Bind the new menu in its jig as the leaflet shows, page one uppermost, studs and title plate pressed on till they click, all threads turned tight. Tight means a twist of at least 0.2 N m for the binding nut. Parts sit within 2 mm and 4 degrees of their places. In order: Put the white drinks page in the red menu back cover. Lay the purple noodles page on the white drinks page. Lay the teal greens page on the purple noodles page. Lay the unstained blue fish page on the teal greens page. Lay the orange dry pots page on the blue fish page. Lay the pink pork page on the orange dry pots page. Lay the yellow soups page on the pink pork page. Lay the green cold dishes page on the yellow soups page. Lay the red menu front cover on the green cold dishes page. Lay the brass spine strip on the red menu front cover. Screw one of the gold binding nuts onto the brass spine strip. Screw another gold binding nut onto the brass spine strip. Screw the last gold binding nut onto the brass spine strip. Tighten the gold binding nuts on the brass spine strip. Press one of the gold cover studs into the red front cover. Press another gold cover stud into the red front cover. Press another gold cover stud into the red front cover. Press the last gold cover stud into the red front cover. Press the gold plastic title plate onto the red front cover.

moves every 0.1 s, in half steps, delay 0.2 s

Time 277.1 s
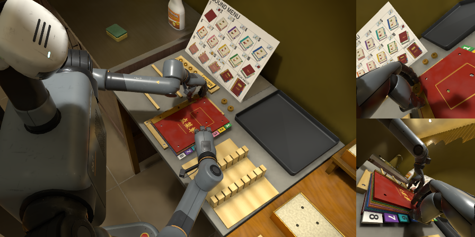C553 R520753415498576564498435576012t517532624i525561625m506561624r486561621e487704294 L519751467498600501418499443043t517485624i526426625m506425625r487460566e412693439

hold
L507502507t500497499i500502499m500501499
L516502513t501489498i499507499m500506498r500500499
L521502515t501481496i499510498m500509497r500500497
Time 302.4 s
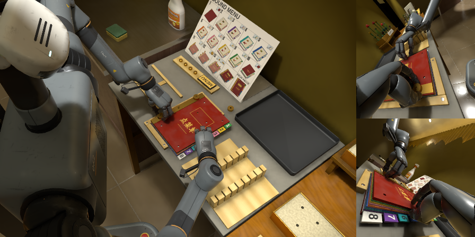C553 R520754415498576564498436576012t517533624i525561625m506561624r486561621e487704294 L482752442499600501416499555015t516469623i525435624m506439622r486457556e409635461

hold
L503502494500546500500e545492514
Rt501502499 L501502496500586500500e565502519
R500502503 L499502499499570501500
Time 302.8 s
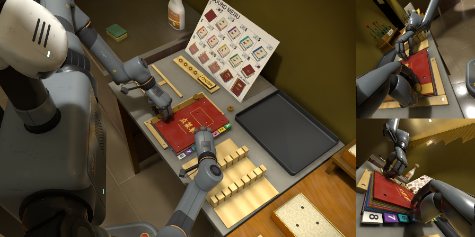C553 R520753415498576564498436576012t517533624i525561625m506561624r486561621e487704294 L482752442499600501416499555015t516469623i525435624m506439623r486457556e409635462

L497502497497530503500
hold
L497502497
hold
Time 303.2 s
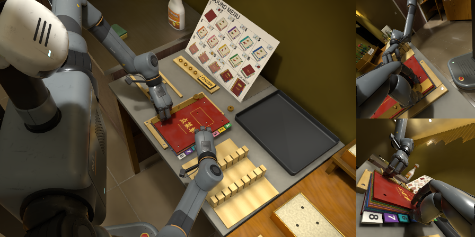C553 R520754415498576564498436576012t517532623i525561625m506561624r486561621e487704294 L482752442500600501447499584015t516469623i525435624m506440622r486457556e418636464

L497502497
Rt502503500 L497502497500504500500
L499500496500540500500e506528503
L497502497500582500500
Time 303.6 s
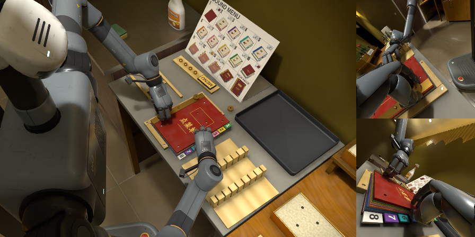C553 R520754415498576564498436576012t517532623i525561625m506561624r486561621e487704294 L482752442500600501447499585015t516469623i525435624m506439622r486457556e418636464

L496502499500572503500
L496502499500534503500
hold
Rt501502499
